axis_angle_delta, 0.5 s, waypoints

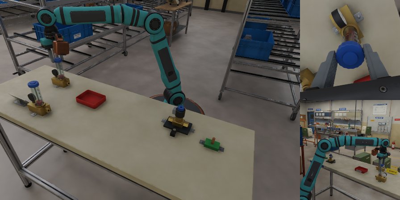R 400 -687 166, 0 0 -100, -83 56 0, 43. Base. Camera 1328 -41 620, -82 -10 -57, -15 99 5

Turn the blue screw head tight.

position: 0.1 0.0 0.0; rotation: 0.00 0.00 -1.00 71.1; gripper: 3.3
base: 0.0 0.0 0.0
